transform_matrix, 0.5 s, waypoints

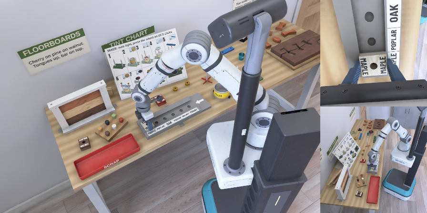R 256 494 40, 0 -1 -100, -92 -39 1, 57. Base. Camera -638 414 1119, 68 0 -73, -11 -99 -10
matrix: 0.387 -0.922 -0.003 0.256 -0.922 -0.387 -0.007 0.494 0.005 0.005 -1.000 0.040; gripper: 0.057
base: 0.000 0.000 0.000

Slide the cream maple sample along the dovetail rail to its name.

matrix: 0.387 -0.922 -0.003 0.257 -0.922 -0.387 -0.007 0.495 0.006 0.005 -1.000 0.041; gripper: 0.072
